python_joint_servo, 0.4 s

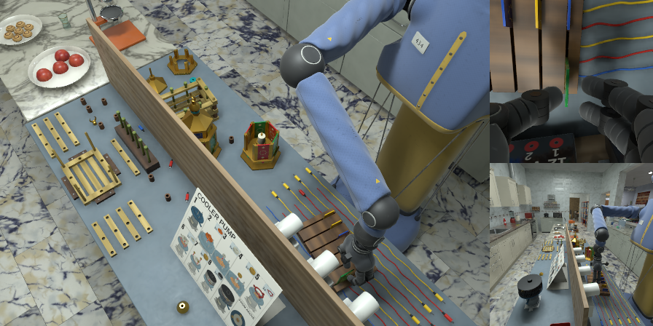R joints 94 -12 -110 80 -67 8 98, 666 341 946, -1 5 -100, 9 99 5, 18, tips 0 -21 176, 15 20 178, -15 20 178. Torso joints 814. Base. Camera 1184 538 2202, -30 -47 -83, -85 53 0
arm.servo_j([1.646, -0.215, -1.929, 1.390, -1.163, 0.143, 1.715])
arm.gripper.move(0.018)
arm.move_thumb(0.000, -0.021, 0.176)
arm.move_index(0.015, 0.020, 0.178)
arm.move_middle(-0.015, 0.020, 0.178)
torso.move(0.814)
base.move(0.000, 0.000, 0.000)

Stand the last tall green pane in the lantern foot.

arm.servo_j([1.632, -0.211, -1.936, 1.391, -1.150, 0.121, 1.715])
base.move(0.000, 0.000, 0.001)
